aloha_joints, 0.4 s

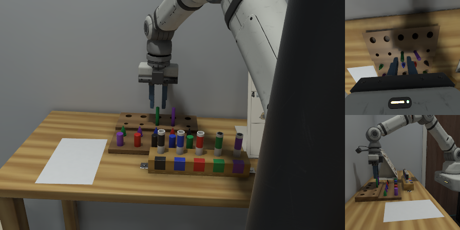R joints -19 45 74 0 61 22, 675 210 94, 0 0 -100, -6 -100 0, 23. Torso joints 417. Base. Camera -177 219 463, 90 -6 -43, -4 -100 4
[-0.330, 0.783, 1.296, -0.002, 1.067, 0.390, 0.21, 0.417, 0.000, 0.000, 0.000]

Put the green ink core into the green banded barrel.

[-0.329, 0.794, 1.305, -0.002, 1.046, 0.390, 0.21, 0.417, 0.000, 0.000, 0.000]
